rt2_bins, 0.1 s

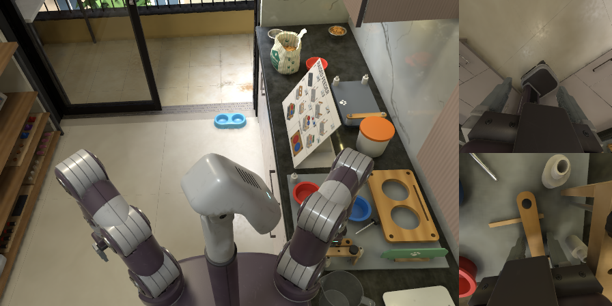R 274 -358 24, 0 0 -100, -100 3 0, 46. L 240 369 143, 0 0 -100, 64 -77 0, 94. Base. Camera -311 -25 1260, 64 1 -77, -4 -100 -4

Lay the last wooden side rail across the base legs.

0 127 128 128 129 127 128 239 128 128 128 128 128 128 0 128 128 128
